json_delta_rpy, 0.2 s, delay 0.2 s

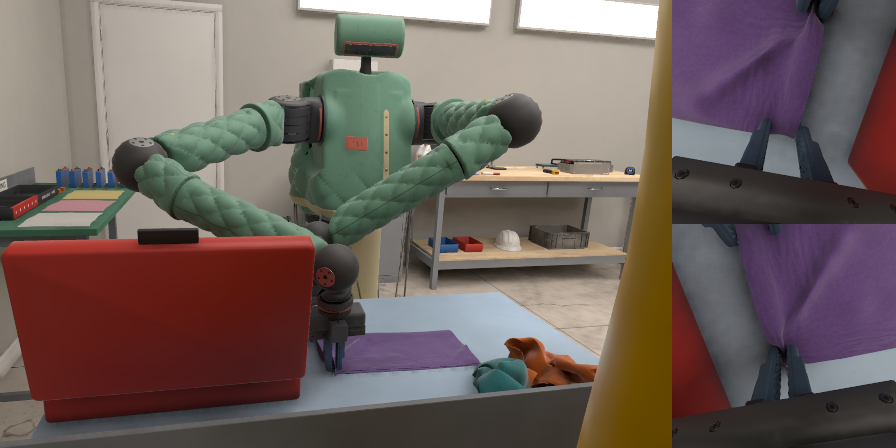R 748 -235 15, -13 6 -99, 2 100 5, 9. L 619 -234 14, 14 4 -99, -1 -100 -5, 30. Base. Camera 1623 -450 504, -95 23 -22, 22 97 4

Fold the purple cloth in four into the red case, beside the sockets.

{"right": {"position": {"x": 0.2, "y": -0.3, "z": 0.8}, "grip": 0.01}, "left": {"position": {"x": 0.0, "y": -0.4, "z": 1.3}, "grip": 0.01}}
